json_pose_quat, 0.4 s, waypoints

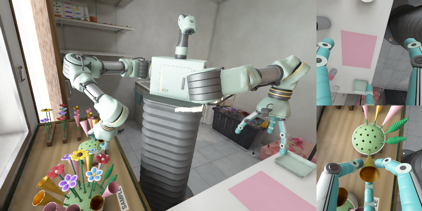R 405 -225 189, -26 -54 -80, -55 76 -34, 27, tips 0 -22 146, 19 11 146, -19 11 146. L 254 401 325, 0 0 -100, 0 -100 0, 142, tips 0 82 147, 71 -41 147, -71 -41 147. Base. Camera 837 201 591, -87 -33 -36, -38 92 8
{"right": {"position": [0.405, -0.225, 0.189], "rotation": [0.205, 0.246, -0.916, 0.242], "gripper": 0.027, "thumb": [0.000, -0.022, 0.146], "index": [0.019, 0.011, 0.146], "middle": [-0.019, 0.011, 0.146]}, "left": {"position": [0.254, 0.401, 0.325], "rotation": [0.001, 1.000, 0.000, -0.001], "gripper": 0.142, "thumb": [0.000, 0.082, 0.147], "index": [0.071, -0.041, 0.147], "middle": [-0.071, -0.041, 0.147]}, "base": [0.000, 0.000, 0.000]}

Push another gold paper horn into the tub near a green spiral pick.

{"right": {"position": [0.409, -0.217, 0.202], "rotation": [0.200, 0.248, -0.917, 0.238], "gripper": 0.040, "thumb": [0.000, -0.028, 0.146], "index": [0.024, 0.015, 0.146], "middle": [-0.025, 0.014, 0.146]}, "left": {"rotation": [0.000, 1.000, 0.000, 0.000]}}
